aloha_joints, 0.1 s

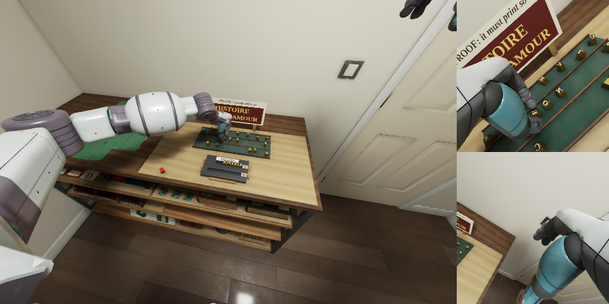R joints 113 56 -55 108 -102 105 -134, 630 -289 583, 0 0 -100, 100 0 0, 119, tips 21 -14 152, 30 130 154, 6 130 155. L joints 86 47 -84 100 50 -56 47, 769 164 73, 0 -1 -100, -97 25 0, 8, tips 21 -38 153, 23 -78 155, 9 -54 92. Torso joints 531. Base. Head 12 47. Camera 153 16 626, 66 14 -74, 20 -98 0
[1.495, 0.828, -1.464, 1.737, 0.864, -0.973, 0.819, 0.07, 0.021, -0.038, 0.153, 0.023, -0.078, 0.155, 0.009, -0.054, 0.092, 1.980, 0.981, -0.955, 1.890, -1.775, 1.827, -2.346, 1.00, 0.021, -0.014, 0.152, 0.030, 0.130, 0.154, 0.006, 0.130, 0.155, 0.531, 0.000, 0.000, 0.000, 0.203, 0.826]

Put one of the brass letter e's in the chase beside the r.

[1.493, 0.827, -1.464, 1.733, 0.861, -0.970, 0.819, 0.07, 0.021, -0.038, 0.153, 0.023, -0.078, 0.155, 0.009, -0.054, 0.092, 1.979, 0.981, -0.956, 1.889, -1.775, 1.826, -2.346, 1.00, 0.021, -0.014, 0.152, 0.030, 0.130, 0.154, 0.006, 0.130, 0.155, 0.531, 0.000, 0.000, 0.000, 0.203, 0.826]
